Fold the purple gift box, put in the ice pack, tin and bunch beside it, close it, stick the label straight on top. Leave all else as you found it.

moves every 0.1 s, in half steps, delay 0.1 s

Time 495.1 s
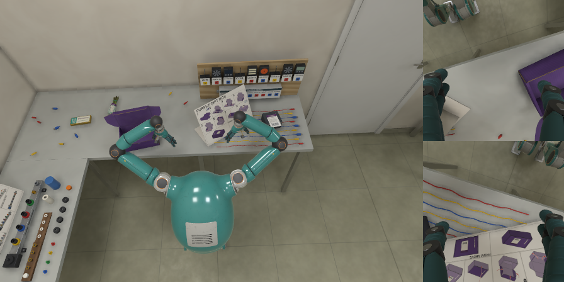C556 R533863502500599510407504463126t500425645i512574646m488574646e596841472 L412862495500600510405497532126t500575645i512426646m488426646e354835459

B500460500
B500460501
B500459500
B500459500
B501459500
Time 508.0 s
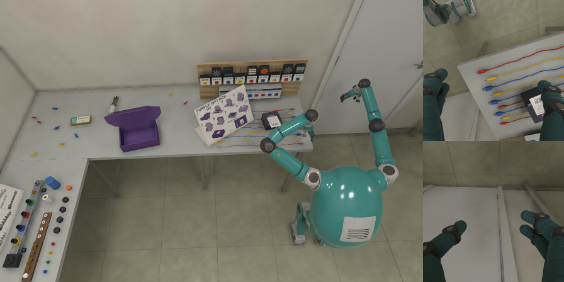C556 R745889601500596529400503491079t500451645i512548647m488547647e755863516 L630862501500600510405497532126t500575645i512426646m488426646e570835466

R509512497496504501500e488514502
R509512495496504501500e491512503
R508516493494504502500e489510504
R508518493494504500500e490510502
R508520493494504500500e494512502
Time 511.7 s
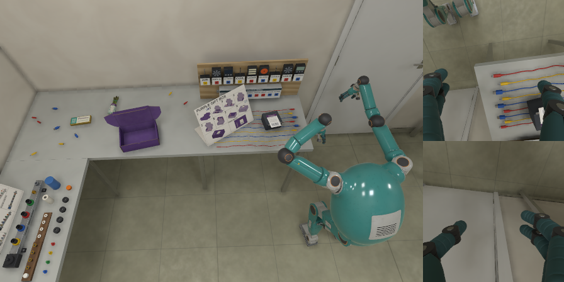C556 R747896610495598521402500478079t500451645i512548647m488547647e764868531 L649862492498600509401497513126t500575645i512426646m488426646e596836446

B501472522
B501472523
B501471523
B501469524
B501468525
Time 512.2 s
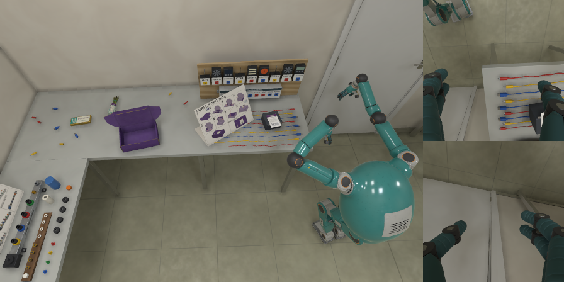C556 R745896615493598520405500469079t500451645i512548647m488547647e769868538 L657862489497600509400497504126t500575645i512426646m488426646e609836439

B501468526
B501467526
B501466526
B501465527
B501465528
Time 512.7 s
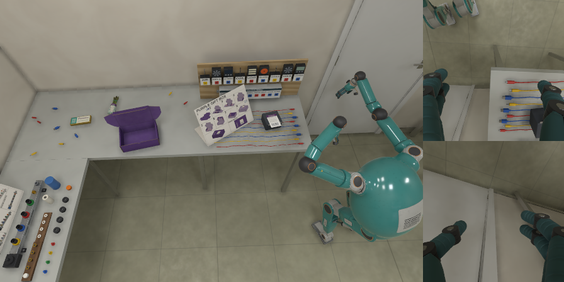C556 R742896621491598519408500460079t500451645i512548647m488547647e774868546 L668862487496600509400497494126t500575645i512426646m488426646e625836432

B501464529
B501464529
B502463529
B502462529
B502462530
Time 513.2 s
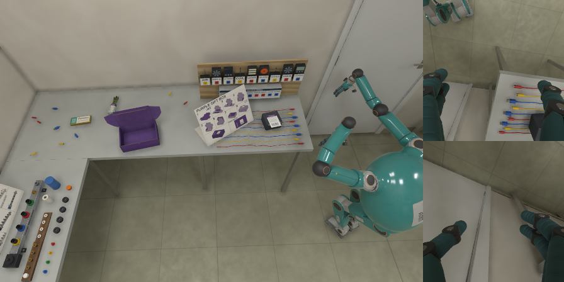C556 R738896627489598518413500450079t500451645i512548647m488547647e779868557 L679862486496600509401497483126t500575645i512426646m488426646e643836426

B501462531
B501461531
B501460531
B502460531
B502460531
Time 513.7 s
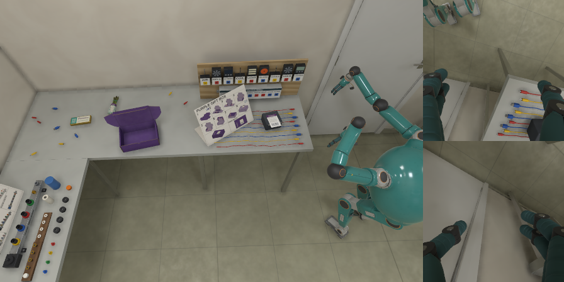C556 R734896633487598517420500440079t500451645i512548647m488547647e782868568 L692862485494600508404497472126t500575645i512426646m488426646e662836422

B502460532
B502460532
B501459532
B501459532
B502459532
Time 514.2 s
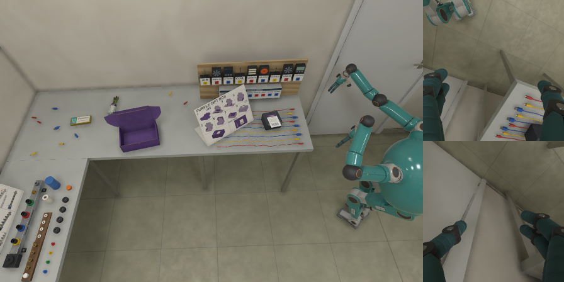C556 R728896638485598515428500431079t500451645i512548647m488547647e784868580 L705862487494600507408497460126t500575645i512426646m488426646e683836420

B502459533
B502459533
B502459532
B501459532
B501459532
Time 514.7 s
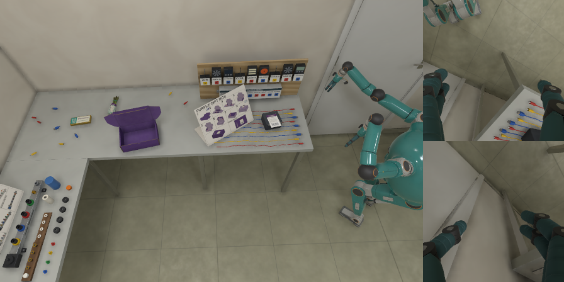C556 R722896643484598513437500422079t500451645i512548647m488547647e785868592 L718862490493600506414497449126t500575645i512426646m488426646e704836421

B502459532
B502460532
B502460532
B501460532
B501460531
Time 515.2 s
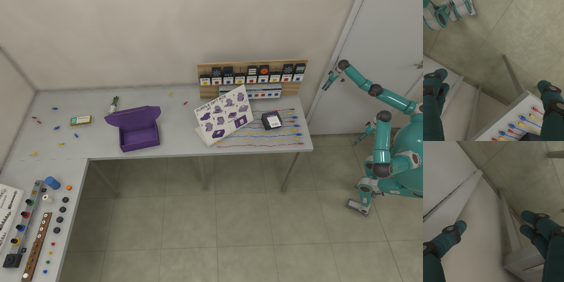C556 R715896647482598511447500415079t500451645i512548647m488547647e784868604 L730862495492600505421497439126t500575645i512426646m488426646e725836425

B502460531
B502461531
B502462531
B501462530
B501462529
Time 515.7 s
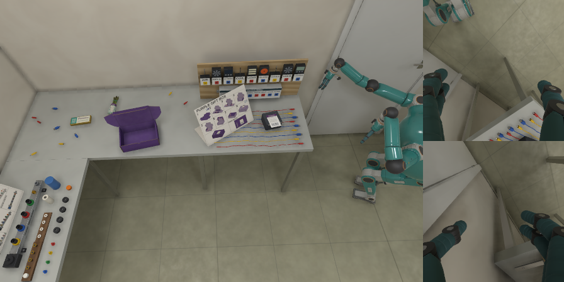C556 R708896650481598509457500409079t500451645i512548647m488547647e782868615 L741862500491600504429497430126t500575645i512426646m488426646e744836431

B501463529
B502464529
B502464529
B501464528
B501465527
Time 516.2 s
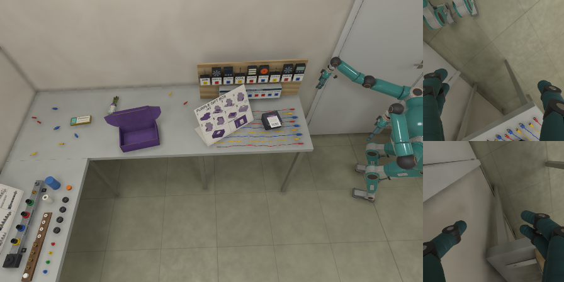C556 R701896652480598507468500405079t500451645i512548647m488547647e778868626 L750862507491600503437497423126t500575645i512426646m488426646e762836438

B501466526
B501467526
B501468526
B501469525
B501469524
